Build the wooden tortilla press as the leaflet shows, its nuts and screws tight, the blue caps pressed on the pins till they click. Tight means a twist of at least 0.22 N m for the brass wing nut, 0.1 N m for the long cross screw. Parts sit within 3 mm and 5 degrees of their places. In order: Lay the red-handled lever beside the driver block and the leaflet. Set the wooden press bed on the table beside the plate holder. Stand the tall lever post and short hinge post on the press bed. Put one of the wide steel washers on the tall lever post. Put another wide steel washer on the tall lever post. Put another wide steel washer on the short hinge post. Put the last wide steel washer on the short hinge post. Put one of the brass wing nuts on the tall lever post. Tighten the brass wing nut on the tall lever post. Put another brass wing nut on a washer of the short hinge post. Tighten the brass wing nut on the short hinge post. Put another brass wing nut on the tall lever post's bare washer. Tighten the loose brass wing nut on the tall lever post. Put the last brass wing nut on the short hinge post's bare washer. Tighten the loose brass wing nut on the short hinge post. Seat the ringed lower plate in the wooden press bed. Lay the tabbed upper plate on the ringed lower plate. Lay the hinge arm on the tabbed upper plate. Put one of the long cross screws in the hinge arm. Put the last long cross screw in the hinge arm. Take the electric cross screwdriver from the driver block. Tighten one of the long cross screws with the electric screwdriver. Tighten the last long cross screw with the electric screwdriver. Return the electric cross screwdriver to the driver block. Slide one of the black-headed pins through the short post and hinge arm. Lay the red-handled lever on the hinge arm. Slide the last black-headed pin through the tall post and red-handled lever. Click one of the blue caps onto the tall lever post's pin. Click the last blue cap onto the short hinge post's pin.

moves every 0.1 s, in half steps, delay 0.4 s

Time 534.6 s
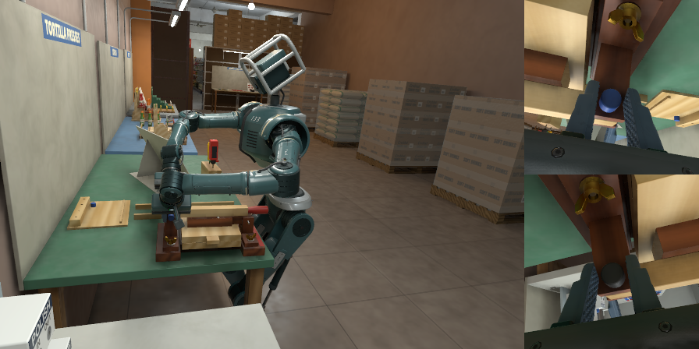C517 R431619517517574435597499524029e422558626 L436619498484577562403500474027e520568469

R488488526503488509500 L504478480491506510500
R486488521506476521500 L495474494484512520500
R479482527509460532500 L486468504473520534500
R471478535511448541500 L473466513464526544500
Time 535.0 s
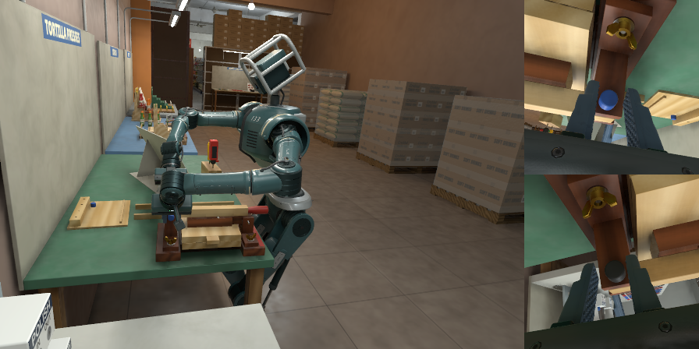C517 R429616523516574435597500524029e419555632 L438617491483577562403500474027e521567469

R468474538512440545500 L458474523457532548500
R465474540514436546500 L443486531453534547500
R465472540517434542500 L435494537450534543500
R465472540518432539500 L432498540446534540500
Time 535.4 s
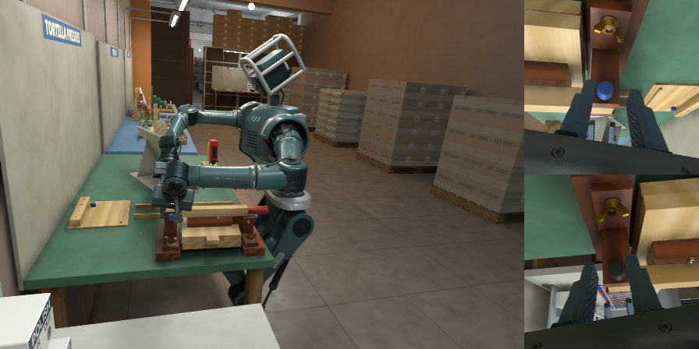C517 R426613529516579441591512541029e418552635 L437611488477581554403483484033e525564468

R467472540516432536500 L432498540443534537500
R467472540518430532500 L432498540442534535500
R465472542519428528500 L434496539439532530500
R465470542519426527500 L435500537436532527500
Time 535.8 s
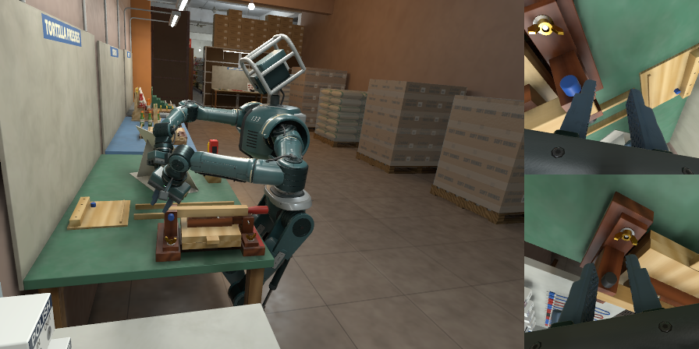C517 R418607537513589456555530578029e419547636 L426607494459585533415452519033e523564468

R465470542520424523500 L438502534433532522500e432510518
R465472540522426519500 L448512528434528518500
R468474538521430514500 L461522518437524515500
R471474535519436512500 L474532509443522510500
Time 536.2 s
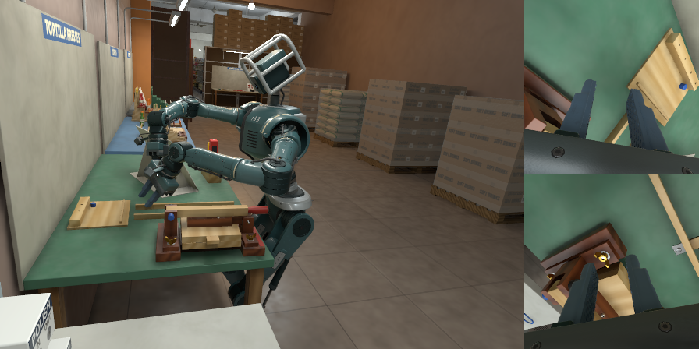C517 R411601546508596474502526597029e419542635 L412607503444582510438450561033e512568470

R478482525514454508500 L489530501458516506500
R488490513509472505500 L496524499474508505500
R494496507503488503500
hold
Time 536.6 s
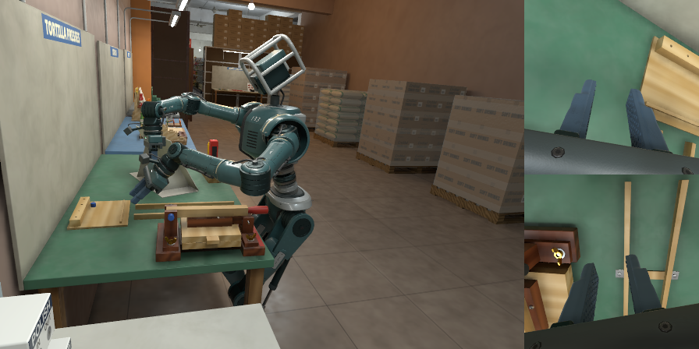C517 R403595555503600492448508585029e421539632 L400610509433572486460481590033e499571474

R500500500500500500500
hold
hold
hold
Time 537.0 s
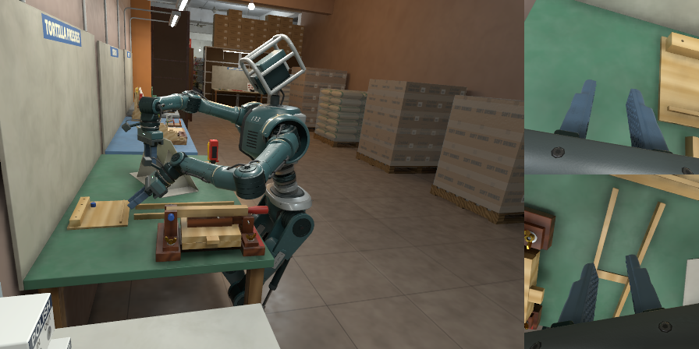C517 R400592558500600500429500570029e422537631 L399614509429566476468500595033e496574476

B500497500
B500492500
R499500502 B500487500
B500483500
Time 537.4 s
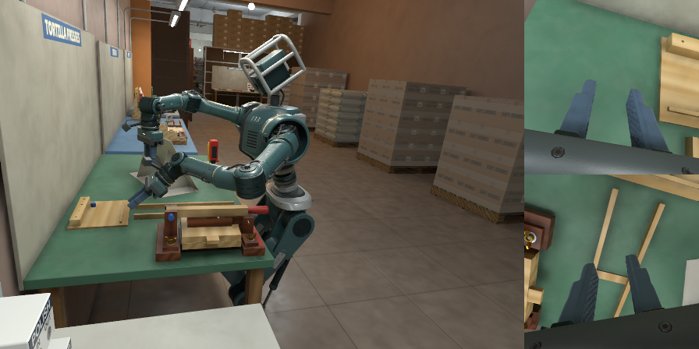C517 R400592558500600500429500570029e422537631 L399614509429566476468500595033e496574476

B500479500
B500475500
B500471500
B499469500
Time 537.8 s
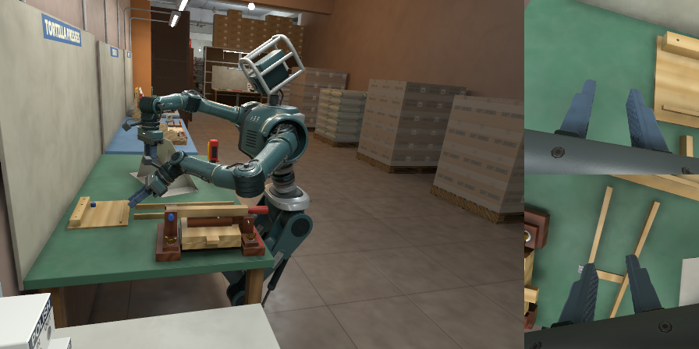C517 R399592562500600500429500570029e421537634 L398614513429566476468500595033e496574479

B499467500
B500465500
B500463500
B500462500
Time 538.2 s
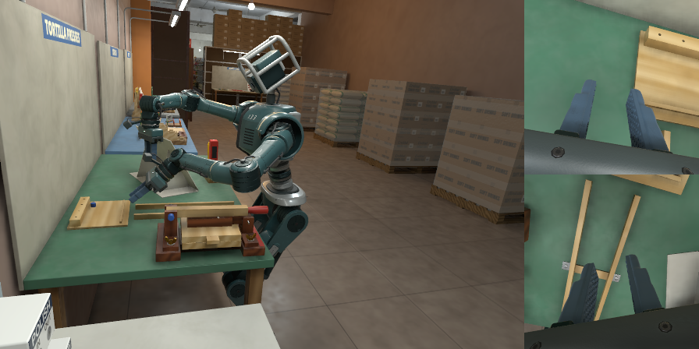C517 R396592573500600500429500570029e418537644 L394614524429566476468500595033e493574489

B500461500
B500462500
B499463500
B499465500
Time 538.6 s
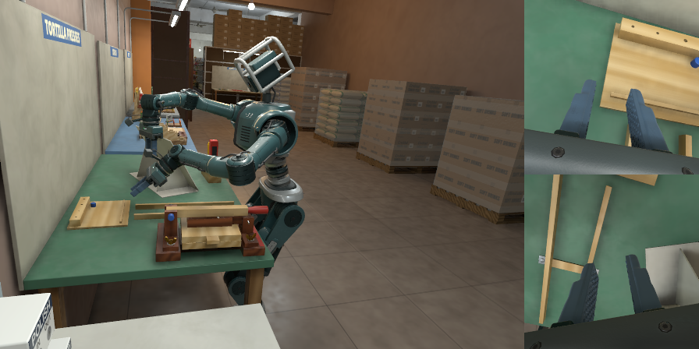C517 R392592588500600500429500570029e414537658 L390614538429566476468500595033e489574503

B500466500
B500469500
B500472500
B500475500
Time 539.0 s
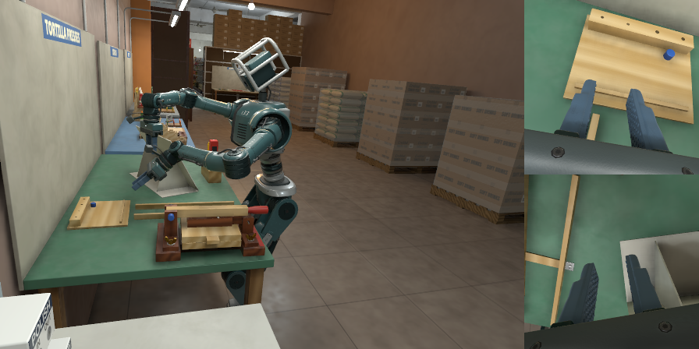C517 R387592603500600500429500570029e410537674 L386614554429566476468500595033e484574519

B500478500
B500483500
B500487500
B500492501
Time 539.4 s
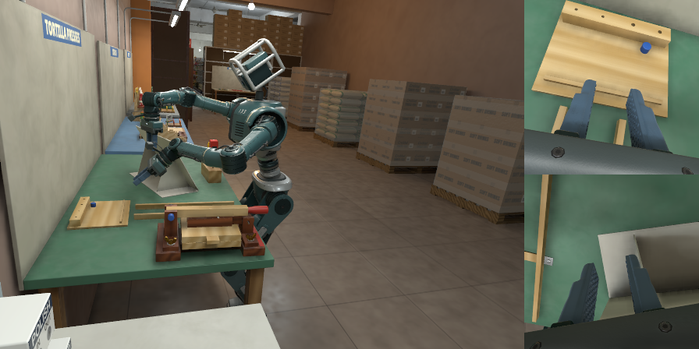C517 R384592616500600500429500570029e406537687 L382614567429566476468500595033e480574532

hold
hold
hold
hold
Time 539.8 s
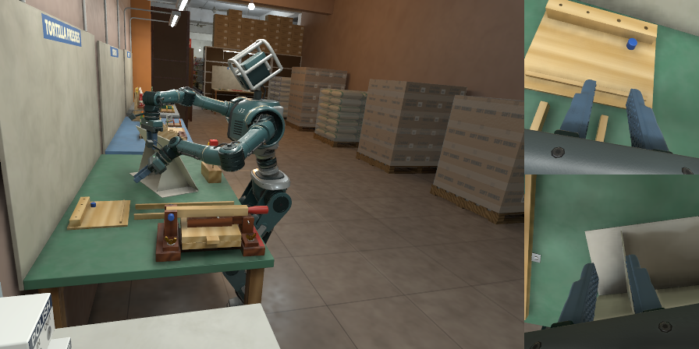C517 R382592623500600500429500570029e404537695 L380614573429566476468500595033e478574540

hold
L485508500
L468516501
L443530504
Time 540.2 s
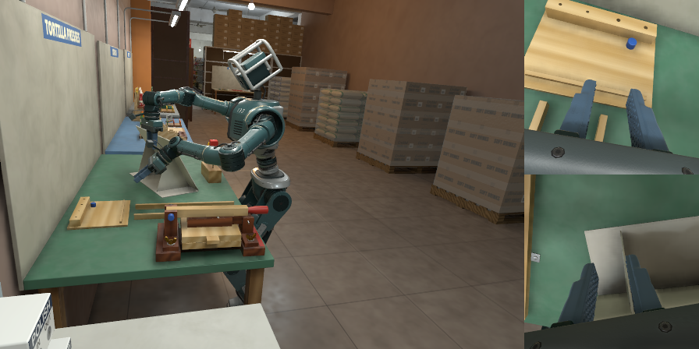C517 R382592622500600500429500570029e403537695 L380614573429566476467500595033e478574540

L422540504
L409548504
L407550504
L410550500e438516555
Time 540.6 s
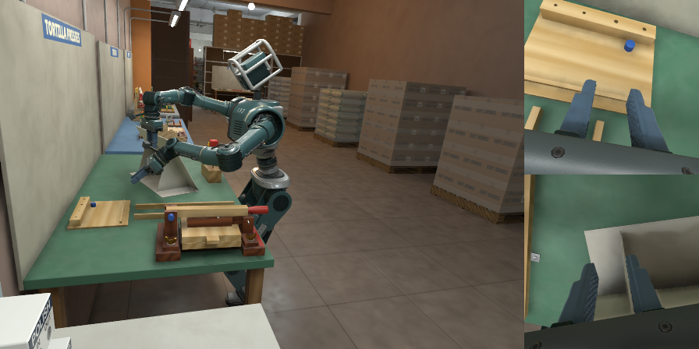C517 R382592623500600500429500570029e403537695 L376617573429566476467500595033e476575542

L420548495
L440538492
L462530493
L483514495
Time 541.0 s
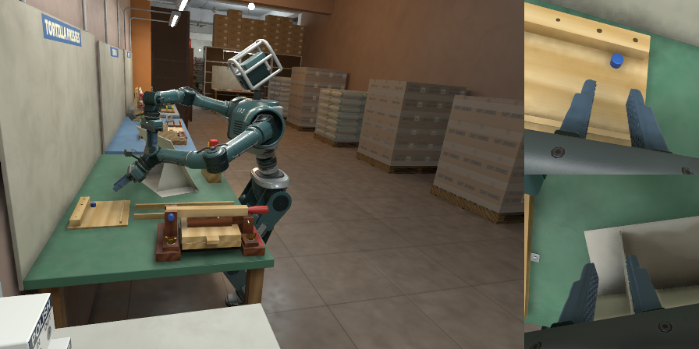C517 R382592623500600500429500570029e403537695 L357627574429566476467500595033e463580551

hold
L500500500
hold
hold
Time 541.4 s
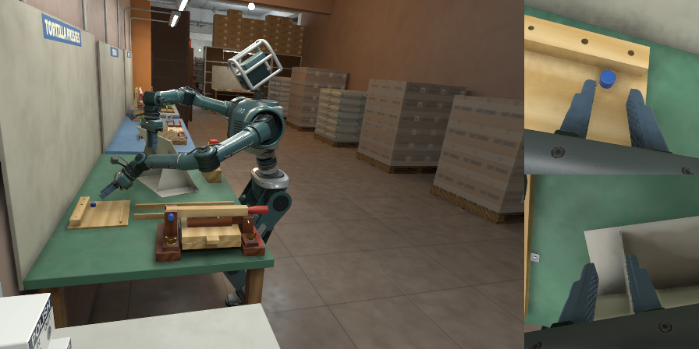C517 R382592623500600500429500570029e403537695 L345635573429566476467500595033e454582561

hold
L495506496500502500500
L487516494
L480528490
L474532488
L472532488500502500500
L474526490
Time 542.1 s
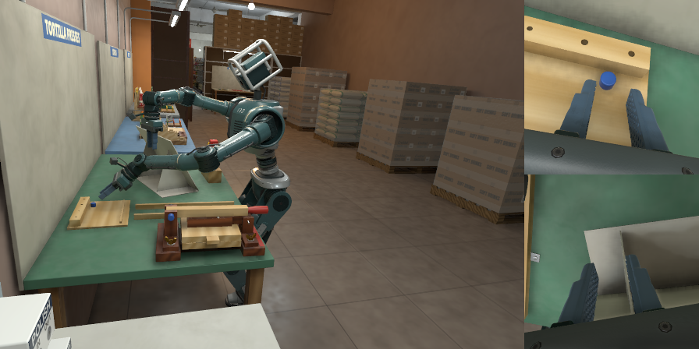C517 R382592623500600500429500570029e403537695 L345635572429566476468500595033e453583562

L479520492
L487512496
L494506498
hold
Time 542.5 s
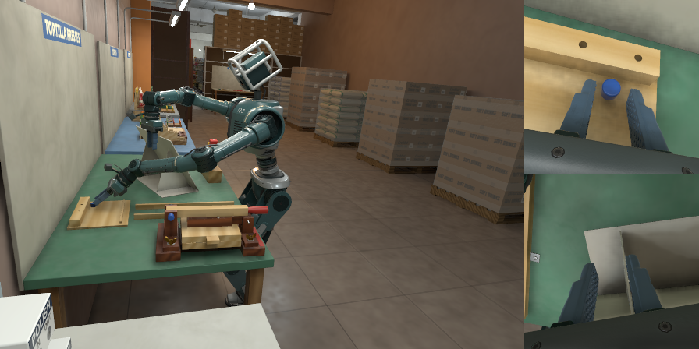C517 R382592623500600500429500570029e403537695 L340642570429566477469500595033e449585567

hold
L502506501501500498484
hold
hold
